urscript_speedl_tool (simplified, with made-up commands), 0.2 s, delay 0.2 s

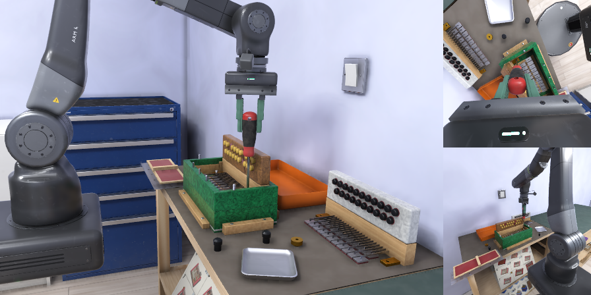R 65 154 860, 0 100 0, -99 0 10, 31. Base. Camera 387, 0 23 97, 100 -1 0

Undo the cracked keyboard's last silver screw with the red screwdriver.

speedl(in_tool([0.002, 0.004, 0.001, 0.02, 0.00, -1.97]), a=5)
rq_move(255)
set_base([0.000, 0.000, 0.00])
